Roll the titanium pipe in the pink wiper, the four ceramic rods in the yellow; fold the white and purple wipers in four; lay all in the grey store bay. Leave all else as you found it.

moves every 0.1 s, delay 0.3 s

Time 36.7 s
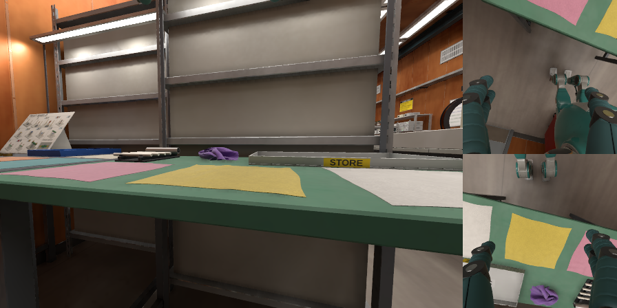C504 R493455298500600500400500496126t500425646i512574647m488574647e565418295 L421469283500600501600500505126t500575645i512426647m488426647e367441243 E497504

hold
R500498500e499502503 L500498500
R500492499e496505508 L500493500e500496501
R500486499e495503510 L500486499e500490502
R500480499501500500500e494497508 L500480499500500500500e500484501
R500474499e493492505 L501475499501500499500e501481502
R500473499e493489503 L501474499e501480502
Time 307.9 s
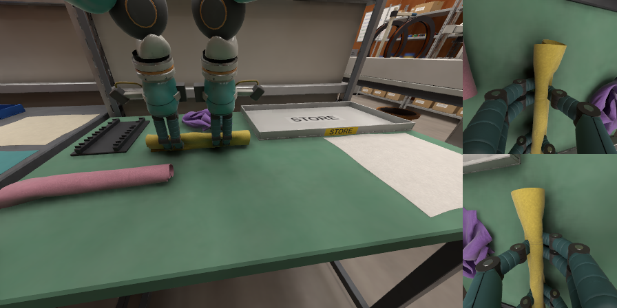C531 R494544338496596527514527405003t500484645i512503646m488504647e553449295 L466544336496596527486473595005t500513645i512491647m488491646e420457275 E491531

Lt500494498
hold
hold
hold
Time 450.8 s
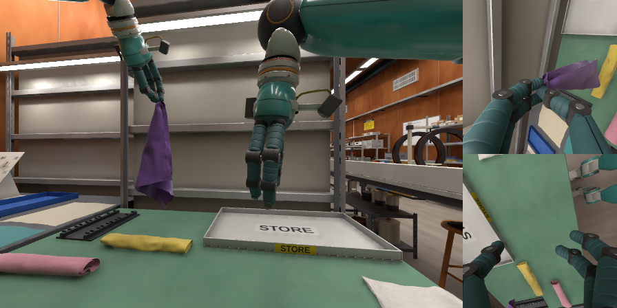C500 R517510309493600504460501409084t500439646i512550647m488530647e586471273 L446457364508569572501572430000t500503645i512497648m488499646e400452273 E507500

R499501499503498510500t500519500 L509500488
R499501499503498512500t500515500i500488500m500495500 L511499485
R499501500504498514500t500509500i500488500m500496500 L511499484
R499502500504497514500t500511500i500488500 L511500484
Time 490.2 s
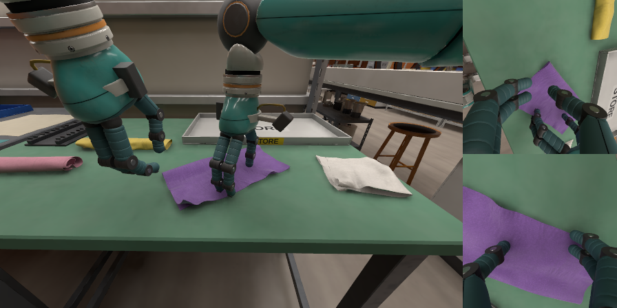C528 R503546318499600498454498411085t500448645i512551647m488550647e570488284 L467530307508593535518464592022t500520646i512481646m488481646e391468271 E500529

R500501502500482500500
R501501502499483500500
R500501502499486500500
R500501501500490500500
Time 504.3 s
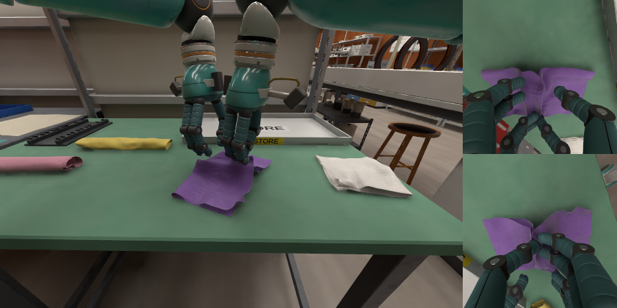C528 R504536318492600502446497416000t500492644i512506645m488504646e576486284 L488536330511599487554505584040t500529645i512472647m488472646e429474287 E500529

R500502500501500502500 L502510499498500497500
R500502499501500501500 L502510499498500498500
R500502500502500501500 L502510499
R500502500 L502510499
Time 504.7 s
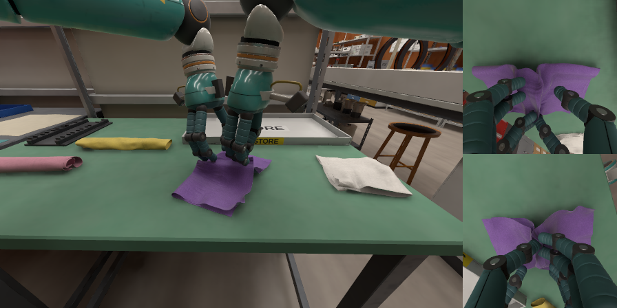C528 R504537318489599503447497416000t500492644i512506645m488503646e577487283 L490539329517597483555505584040t500529645i512472647m488472646e429477286 E500529

R500502500501500501500 L501508499
R500501500 L500505499
R500500500500501501500 L500503500
hold
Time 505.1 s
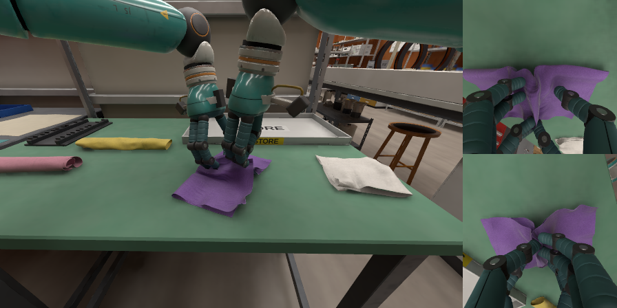C528 R504537318488599505447498415000t500492644i512506645m488504646e579488283 L491544329519596481555506583040t500529645i512472647m488472646e430480286 E500529

hold
Li500501499
L499500500501500499500
L499499500504499497500
L498498499507497495500
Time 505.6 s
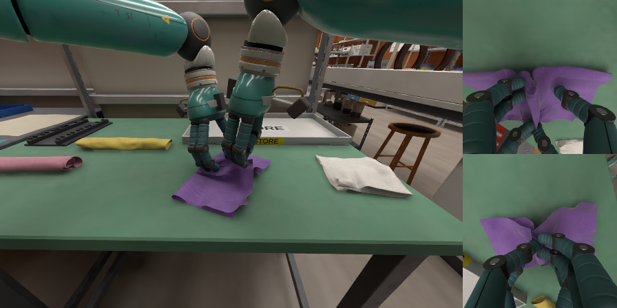C528 R504538318487599506446498416000t500492644i512506645m488504646e579488283 L491545329519596481555506583040t500529645i512472647m488472646e431481286 E500529

R500500500 L498498498509497494500i500499500
L498498499509497495500
L499499499505498497500
hold
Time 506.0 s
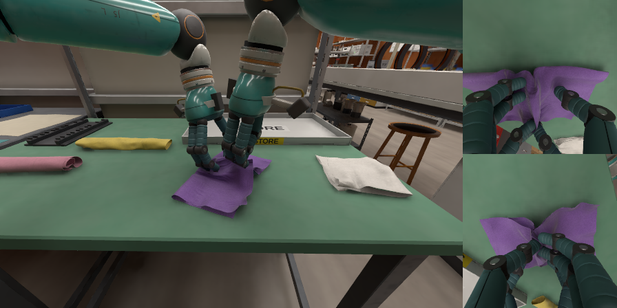C528 R504538318487599506446498416000t500492644i512506645m488503646e579488283 L491544329523597487553499585040t500529645i512473646m488472646e425481285 E500529

hold
hold
L499500498t500496500i500503500m500503500
L498500497t500495500i500504500m500504500
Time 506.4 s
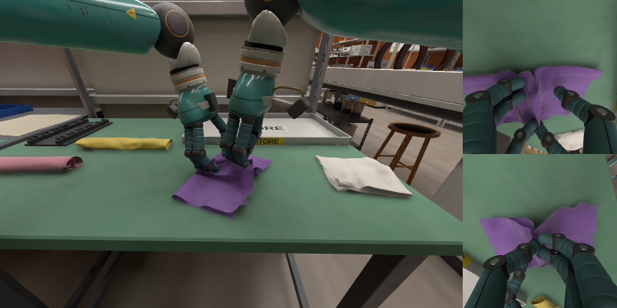C528 R504538318487599506446498416000t500492644i512506645m488504646e579488283 L491544328528596496551489585040t500529645i512472646m488472646e419481283 E500529

L497501497i500504500
L498501497t500495500i500504500m500504500
Lt500496500i500504500m500504500
L499500499i500504500
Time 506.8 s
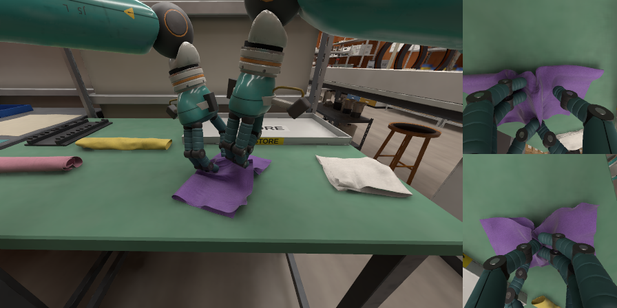C528 R504538318487599506446498416000t500492644i512506645m488504646e579488283 L490544328528596496551489585035t500526645i512474646m488474646e418481283 E500529

L500501500497501503500t500497499i500502500
L501502500493503507500t500488496i500508498m500508498
L503502500491504509500t500482493i500513496m500513496
L503502501491503508500
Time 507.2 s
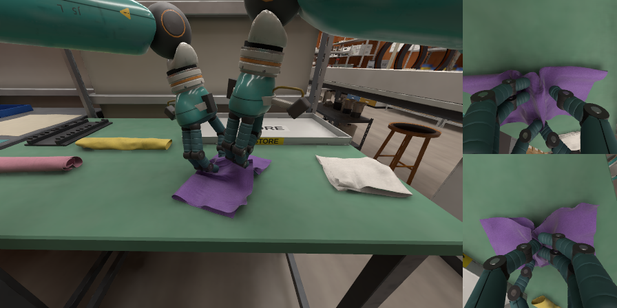C528 R504538318487599506446498416000t500492644i512506645m488503646e579488283 L490544327528596496551489585026t500521645i512479646m488479646e417481283 E500529

Lt500494499i500506499m500506499
L500501500499501502500t500501502i500501501m500501501
L499500499500500501500t500504503i500498502m500498502
Lt500504503
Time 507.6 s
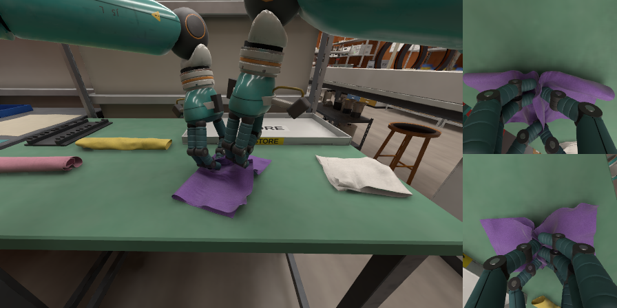C528 R504538318487599506446498416000t500492644i512506645m488503646e579488283 L490545327517597483555505584000t500506640i512489643m488489643e428480286 E500529

L500500500
Lt500503502i500498501m500498501
hold
Lt500502501m500498501
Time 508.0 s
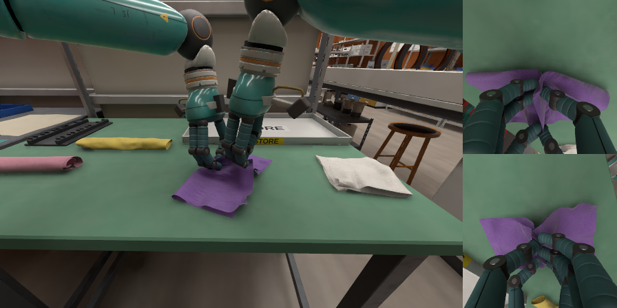C528 R504538318487599506446498416000t500492644i512506645m488503646e579488283 L490545327515597482555507583004t500509643i512489645m488488645e429480286 E500529

Li500499501
Lt500499500i500501500m500501500
Lt500494498i500505499m500505499
Lt500489495i500508497m500508497
Li500508497m500508497
Lt500493497i500506498m500506498
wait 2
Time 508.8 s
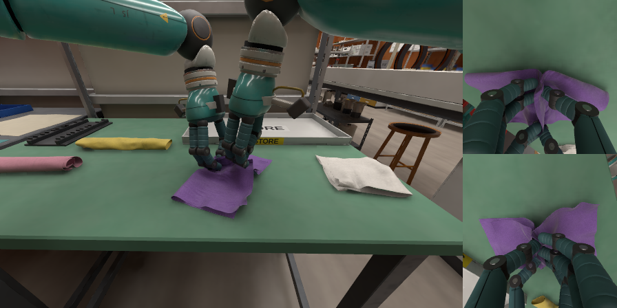C528 R504538318487599506446498416000t500492644i512506645m488503646e579488283 L490545327515597482555507583000t500507643i512491645m488491645e429480286 E500529

Lt500493497i500506498m500506498
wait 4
R500498500 L500497500
R500495499501500500500 L499493500501500500500
R500492499501500499500 L499488501502500500500
R500490500501500499500 L498486501502500500500i500506498
R499489500 L498485500502499500500
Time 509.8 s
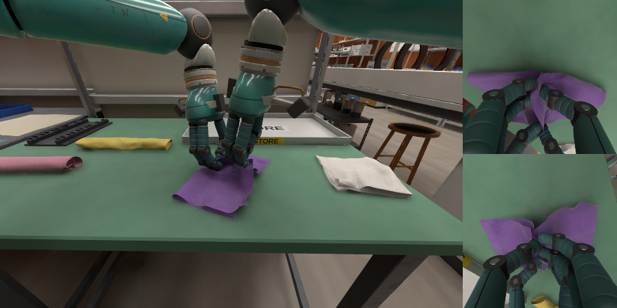C528 R504537318487599506446498416000t500492644i512506645m488503646e579488283 L490544327515597482555507583000t500507643i512491645m488491645e429480286 E500529

R500489500 L499485500503499500500
R500490500 L499485501t500492497
R500490500 L499485501502500500500
R500490500 L499485500502500500500m500507498
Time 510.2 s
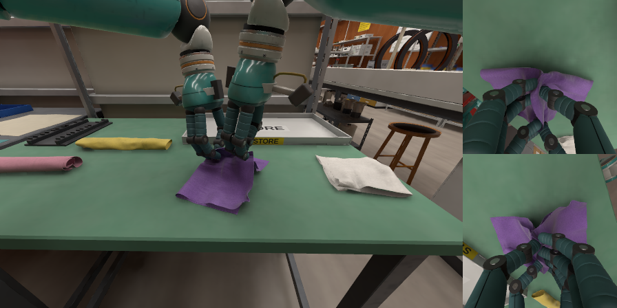C528 R504533318488599507446499416000t500492644i512506645m488503646e579486283 L489538327515598486554504584000t500507643i512491645m488491645e427476286 E500529

R500490500 L499485501502500500500i500507497
R500492500 L499489501
R501494500 L500493500501500501500t500492496
L500496500
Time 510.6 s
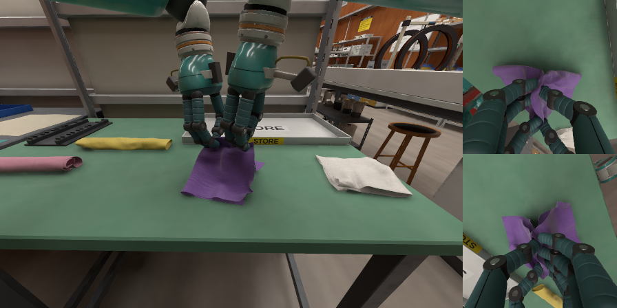C528 R504528318488599507446499416000t500492644i512506645m488504646e579483284 L489531327515598490554501584000t500506643i512491645m488491646e424472286 E500529

Lm500508497
hold
hold
hold
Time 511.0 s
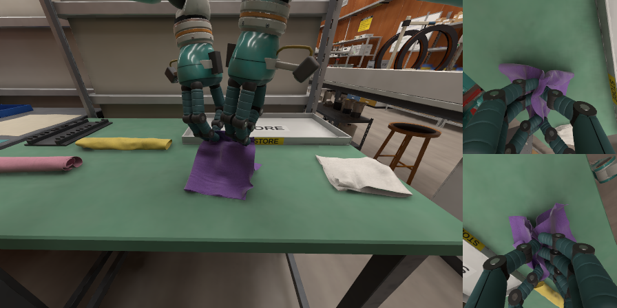C528 R504526318488599507446499416000t500492644i512506645m488504646e579482284 L489529327514599491554500584000t500506643i512491645m488491646e424471286 E500529

hold
R500496500 L500496500500499499500
R500491501501499499500 L500491501
R501486501501498499500 L499485502501498499500
R501483502501498499500 L500482502502498500500
R502483503502498499500 L500482502502497499500t500491496
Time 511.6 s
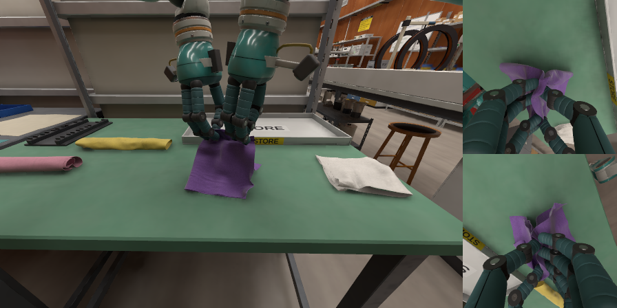C528 R504525318488599507446500416000t500492644i512506645m488504646e579482284 L489527327515598491553500585000t500506643i512491645m488491646e424470286 E500529

R502483505502497499500 L501483503502495499500
R502487505502494499500 L500487504502492499500
R502491506502491499500 L500491504502491500500i500508497
R502493507502490500500 L500493503501490500500
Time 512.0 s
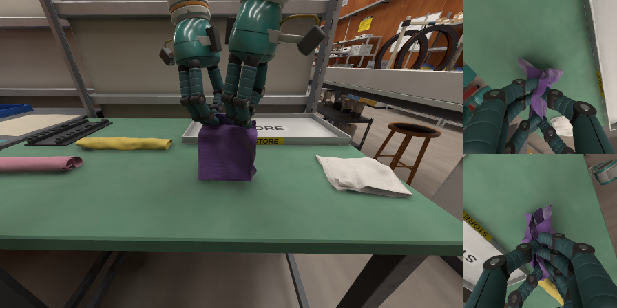C528 R505518319489599510449503414000t500492644i512506645m488504646e578478285 L489520328517598494550497587000t500506644i512491645m488491646e423467286 E500529

R502493508502490500500 L500493504502489500500
R503494509502490499500 L501494504502489499500
R503495510502490499500 L501495504502489499500
R502495511502490499500 L500496505502489500500
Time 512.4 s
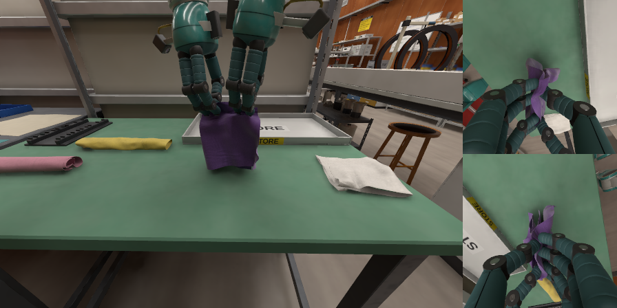C528 R506513323488599511462506408000t500492644i512506645m488504646e578474285 L489515330518598500535494594000t500506644i512492645m488491646e421463285 E500529

R502495512502490500500 L500496505502489500500
R502497513502489500500 L500497505502489499500
R503497514503489499500 L500497506502490499500
R503498515503490499500 L501498506502490500500
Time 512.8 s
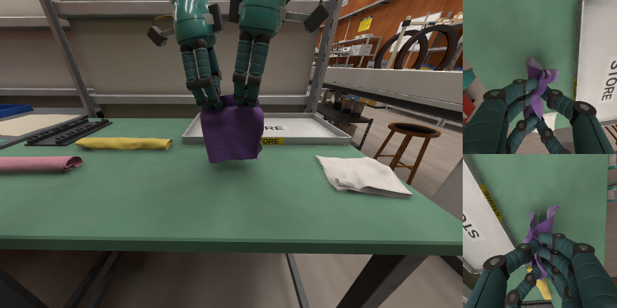C528 R506511327488599512475509403000t500492644i512506645m488504646e578473286 L490514332518598505521491597000t500506644i512492645m488491646e420462285 E500529

R503498515502491499500 L501498506502490500500
R503499512501492500500 L501499504501492500500
R502499509502494500500 L500499503501494500500
R501500505 L500500502
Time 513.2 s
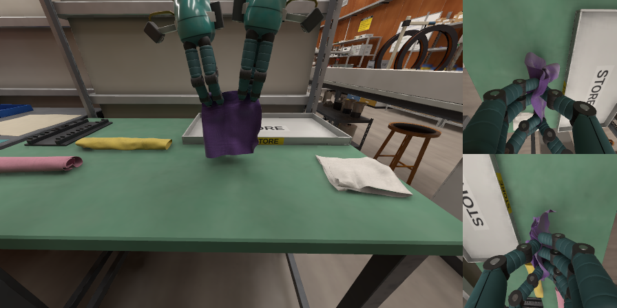C528 R508510333487598513491512401000t500493644i512505645m488504646e577471286 L490513335518598511505488599000t500506644i512492645m488491646e420461285 E500529

hold
hold
hold
hold
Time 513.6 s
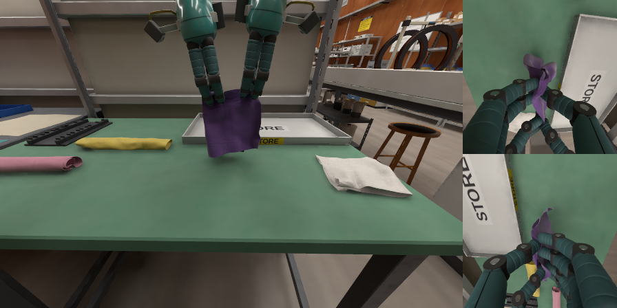C528 R508510336486598514498514401000t500493644i512506645m488504646e576471286 L490512336517598514498487599000t500506644i512492645m488491646e421461285 E500529

hold
hold
hold
hold
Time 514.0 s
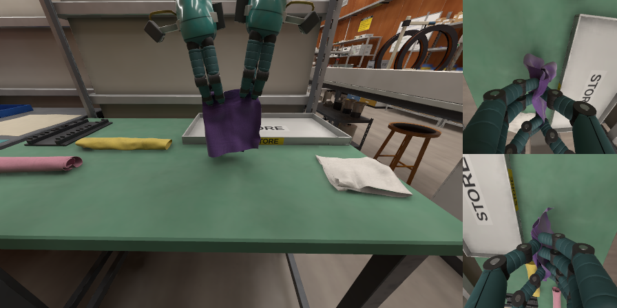C528 R508510336486598514498514401000t500493644i512506645m488504646e576471286 L490512336517598514498487599000t500506644i512492645m488491646e421461285 E500529

hold
hold
hold
hold
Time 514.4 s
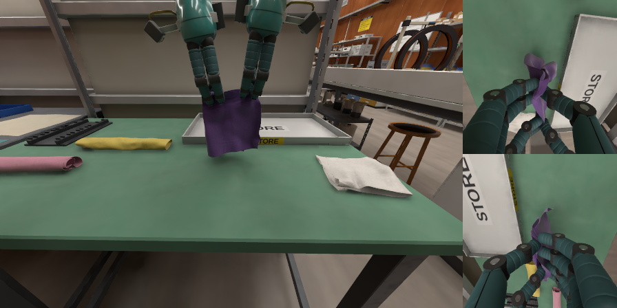C528 R508510336486598514498514401000t500493644i512506645m488504646e576471286 L490512336517598514498487599000t500506644i512492645m488491646e421461285 E500529

hold
hold
hold
R500500505 L500500504501499500500
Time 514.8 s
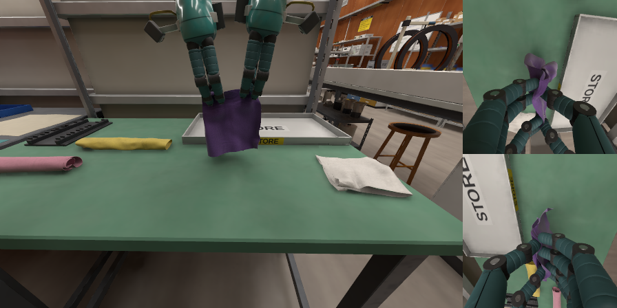C528 R508510336486598514498514401000t500493644i512506645m488504646e576471286 L490512336517598514498487599000t500506644i512492645m488491646e421461285 E500529

R501501510501500500500 L500500509
R501502515502500500500 L500501515502500500500
R500504518503500500500 L500501518503500501500
R500507517504501500500 L500503516505499501500
R501510513505501500500 L499506512506499501500
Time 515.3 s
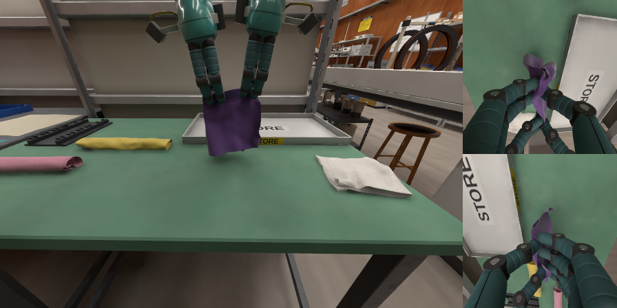C528 R508510338486598515498514401000t500493644i512506645m488504646e575470286 L490512338517597514497486599000t500506644i512492645m488491646e422461285 E500529

R500515503506501500500 L499512503506499501500
R500517495506501500500 L499516495505499500500
R501517490505501500500 L499517490505499500500
R501517488505501500500 L499516488505499500500
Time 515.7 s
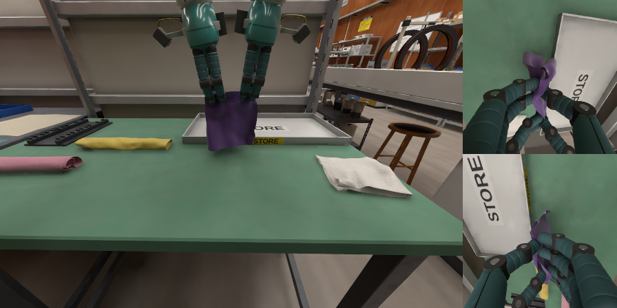C528 R508513345486597520497520402000t500493644i512506645m488504646e573471287 L490514345516597521497479598000t500506644i512492645m488491646e424461286 E500529

R500517487506501500500 L499516487506499500500
R500515486506501500500 L499514487506499500500
R501514485506501500500 L499514485506499500500
R501514484506501500500e512506495 L499513485506499500500
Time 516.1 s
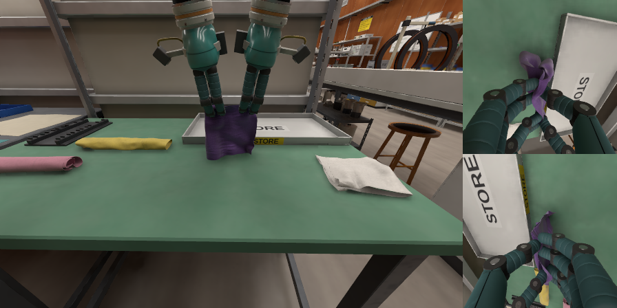C528 R508520342486595528496528404000t500493644i512506645m488504646e578477285 L490521342515595528496472596000t500506644i512492645m488491646e420465285 E500529

R500513483506501500500 L500512484506499500500
R500511483505501499500 L499511484505499500500
R501509486504501499500 L499509487504499500500
R501505491503501500500 L499505491503499500500
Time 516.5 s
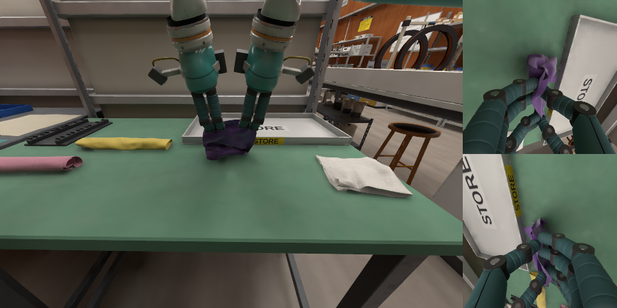C528 R508527336486592537494537407000t500493644i512506645m488504646e584481283 L490527336515592537494463593000t500506644i512492645m488491646e415467284 E500529

R501503496 L500503495
R500502499500500500500 L500501498
hold
hold
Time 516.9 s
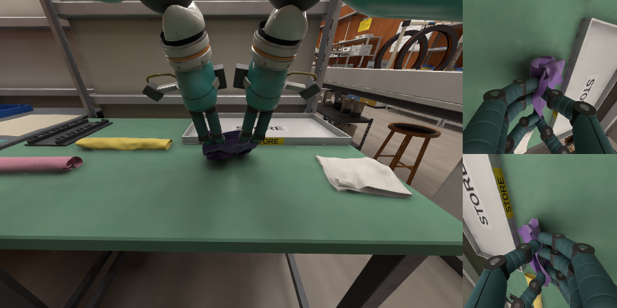C528 R508530330487589544493543410000t500493644i512506645m488504646e587484281 L490530330514589544493457590000t500506644i512492645m488491646e412469283 E500529

R501502497501500500500 L499502497501500500500
R501505493503500500500 L499505493503500500500
R500508489504501500500 L499508488505499500500
R500509486505501500500 L499509486505499500500
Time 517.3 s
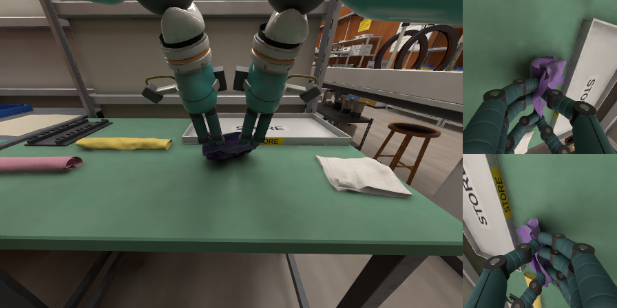C528 R508531330487589544493543410000t500493644i512506645m488504646e587484281 L490531330514589544493457590000t500506644i512492645m488491646e412469282 E500529

R501510485506501499500 L499510485505499501500
R501509485506501499500 L499510485506499501500
R500509485505501500500 L500509485505499500500
R500510485504501500500 L499509485504499500500
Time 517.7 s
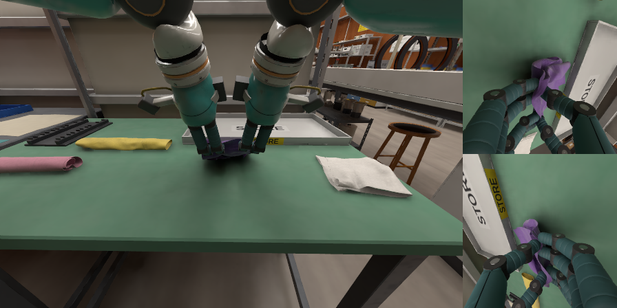C528 R508534325487586549493548413000t500493644i512506645m488504646e589487280 L490534325514586549492452587000t500506644i512492645m488491646e411472282 E500529

R501509485503501500500 L499509484504499500500
R501509485503501500500 L500509485503500500500
R501507488 L500507488502500500500
R500504492501500500500 L499504491
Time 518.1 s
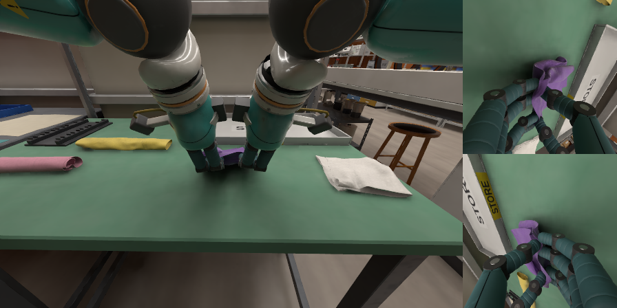C528 R508537319488582556492555417000t500493644i512506645m488504646e590491278 L490537319513582556491445583000t500506644i512492645m488491646e410476281 E500529

R500502496 L499503495
hold
hold
hold
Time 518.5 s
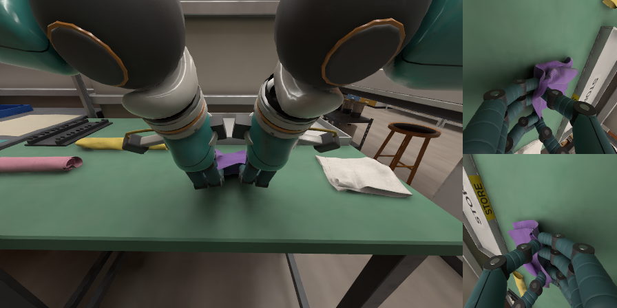C528 R508540314488580558491558419000t500493644i512506645m488504646e590494277 L490540314513580558491442581000t500506644i512492645m488491646e410479281 E500529

R500503499501500500500 L499502498501500500500
R500505497 L499504497
R500506496501501499500 L500505496501500501500
R500505496 L500504496
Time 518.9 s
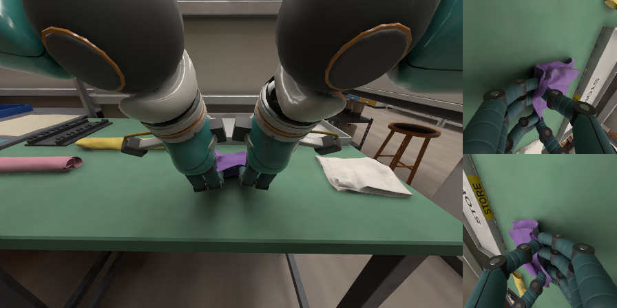C528 R508540313488580559491558419000t500493644i512506645m488504646e590494277 L490541313513580559491442581000t500506644i512492645m488491646e410480281 E500529

L500503497501499500500
R501501499 Le501498501
L500500500500500500500
hold
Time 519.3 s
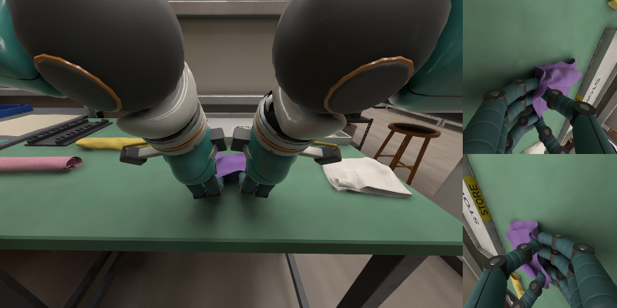C528 R508543311489579560491559420000t500493644i512506645m488504646e589496277 L490543311512579560491441580000t500506644i512492645m488491646e411482281 E500529

Rm500491496 L499500500
Rt500504497i500500499m500497498 L499499500t500497498i500502499m500503498
R500499500t500494500i500509501m500508500 Lt500509501i500493501m500493500
R500498500t500486501i500514502m500516501 L500498500t500517502i500486501m500487501
R500498499t500485502i500514502m500517501 L500498499t500518502i500485501m500486501
R500498499m500512501 L500498498t500511501i500490501
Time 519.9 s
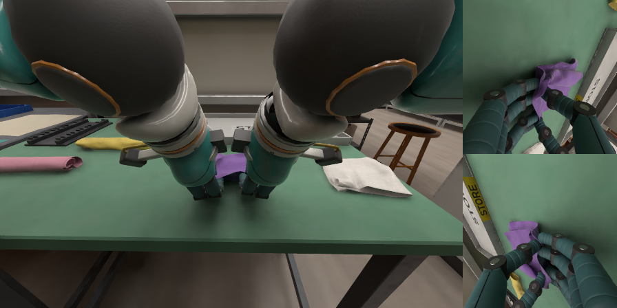C528 R508543311489579560491559420000t500493644i512506645m488504646e590496277 L490543311512579560491441580000t500506644i512492645m488491646e411481281 E500529

R500499498t500496500m500505500 L499498497
R501499496t500499500 L499498497499500500500i500499500
R501499494498499500500 L499499495498501500500
R501498492496499500500 L499499492496501500500
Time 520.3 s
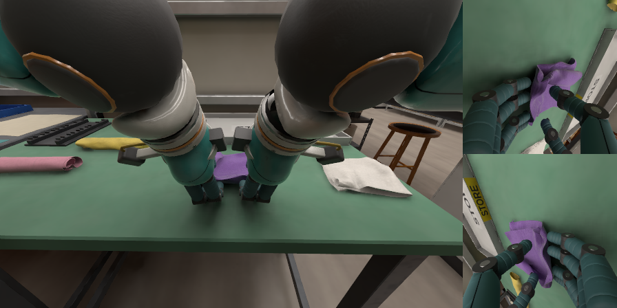C528 R508542311489579560491559420025t500478645i512520646m488521647e590495277 L490542311512579560491441580029t500524646i512478647m488478647e411481281 E500529

R501498491494499501500 L499498490494501500500
R502497490492499500500 L498497489492501500500
R502496489491499500500 L498496489491501500500
R503493490490499500500 L497494490490502500500
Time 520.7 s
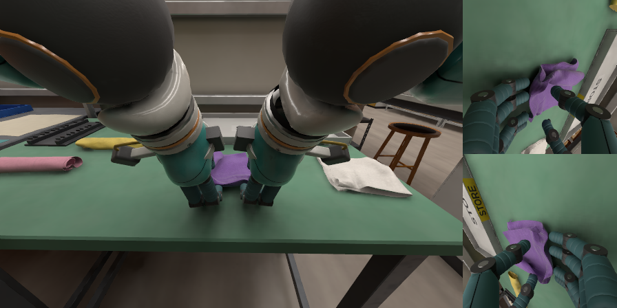C528 R509542308488582556492556417026t500478645i512521647m488521647e591495276 L489541308513582556491444583030t500524646i512477647m488477647e410480281 E500529

R505490492489498500500 L496490493488502500500
R506485497487498500500 L494484497487502500500e492480498
R508480503486498500500 L493479502487502500500e491476498
R509475510486498500500 L492475509486502500500
